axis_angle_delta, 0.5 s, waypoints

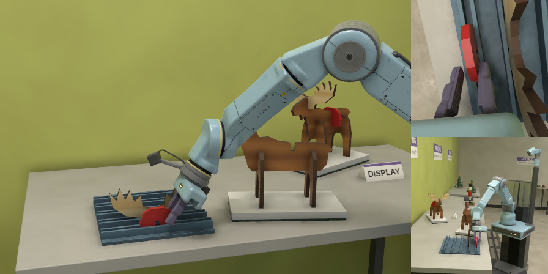R 732 117 43, 46 35 -82, 61 -79 0, 22. Base. Camera 254 1091 478, 36 -90 -24, -93 -37 0

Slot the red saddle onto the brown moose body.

position: 0.0 0.0 0.0; gripper: 0.0
base: 0.0 0.0 0.0
